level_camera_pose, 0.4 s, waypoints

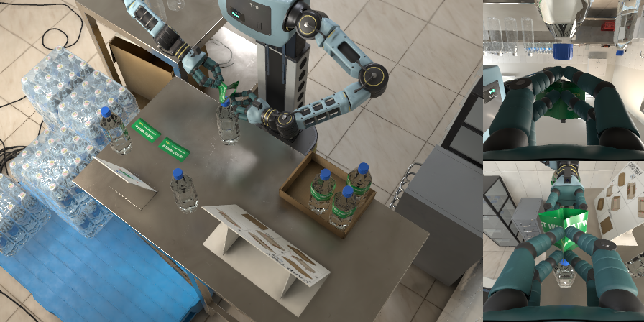R -158 1488 1100, 73 44 -52, -58 1 -81, 0, tips 18 -6 133, 19 9 134, -19 7 133, -19 -8 133. L -97 1538 1049, -77 24 59, -61 0 -79, 0, tips 19 6 131, 19 -7 131, -19 -13 130, -19 3 130. Base. Camera 1840, -4 88 47, 100 5 0
R460872525573544448442501419000t500500500i500500500m500500500r500500500 L476884512423524559439500421000t500500500i500500500m500500500r500500500 B500500500

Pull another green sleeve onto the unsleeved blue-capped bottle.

R455881529580500440440499420000t500506498i500490496m500491496r500508497 L475881513421500561439500421000t500498499i500504498
